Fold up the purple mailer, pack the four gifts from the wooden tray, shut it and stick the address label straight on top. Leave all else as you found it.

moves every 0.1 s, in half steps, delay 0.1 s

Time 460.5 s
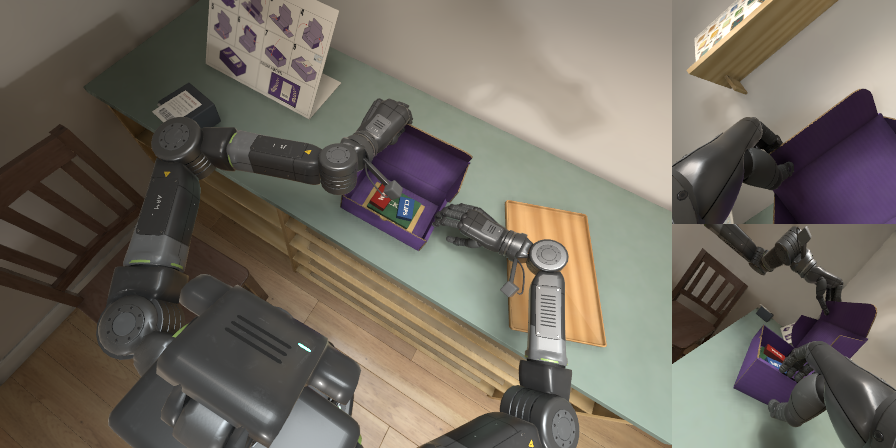C566 R576685325458584533432446550044t515517624i521576625m504577625r488576622l473578610e598665225 L542639367547566559458575449000t515462624i522448626m504450625r487451622l472450610e432636344

Ri501499500 L498534493530500473500
Rm501494500 L499538496530500475500e499560498
L502540499530498475500t502485495r501504498e505558495
L504542501528500475500e508558492
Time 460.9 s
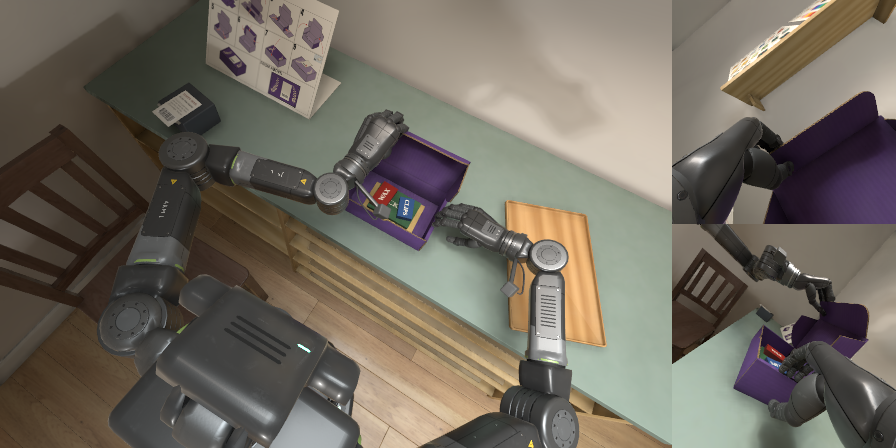C566 R576685325458584533432446550044t515517624i521575626m504577626r488576622l473578610e598666225 L541642365557542571473591468000t515461623i522448626m504449626r487450622l472449610e430647344

Ri500500499m500493500 L507542504525500476500e513558491
L507538506522500479500e515548492
L507524504509500490500
L504506501496500501500
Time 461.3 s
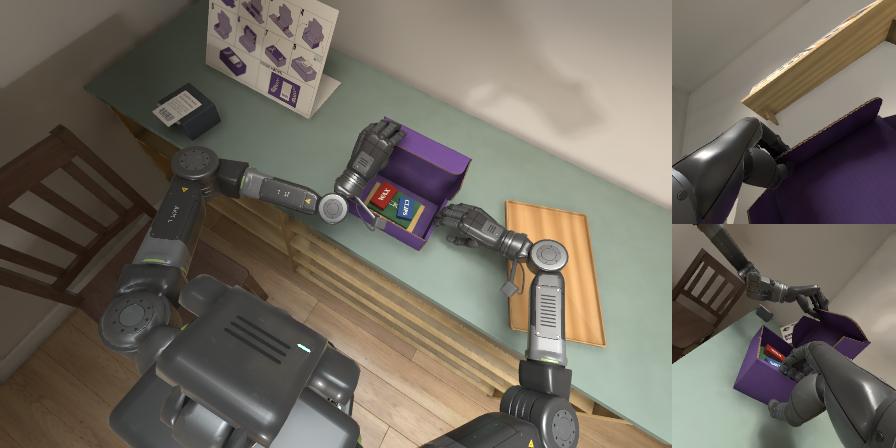C566 R576685325458584533432446550043t515517624i521575625m504577626r488576622l473578610e598666225 L541646366561517577489599487000t515461624i522448626m504448626r487449623l473450610e432657343

L502492499487500509500t504484494m500507497r502506497l500501500
L501490496484500512500
Rm500493499 L503494497487502509500
Lt504483493r501504498l500501499
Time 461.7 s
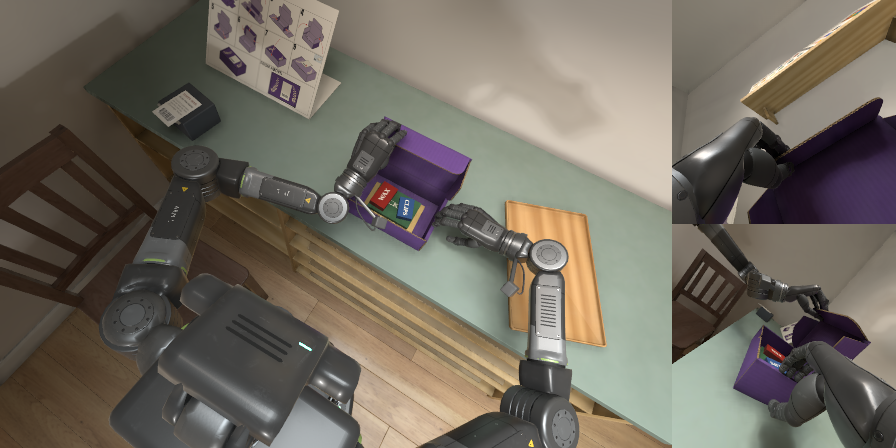C566 R576685325458584533432446550043t515517624i521575625m504576626r488576622l473578610e598666225 L541645366561523576485597483000t515462624i522449626m504449626r488449622l473451610e431655343

hold
hold
L500504494498500501500
L496504486
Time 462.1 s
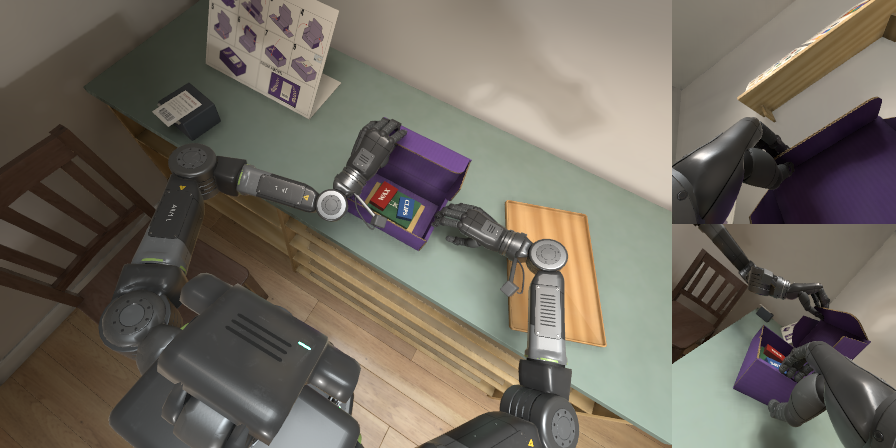C566 R575685325458584533432446550043t515517624i521575625m504576625r488576622l473578610e598666225 L541644365561525575484597480000t515462624i522449626m503449626r488450622l472451609e431654343

Rm500493500 L490506476497500503500
L484510468
L481512464e492506500
L479516463501500498500e494508498
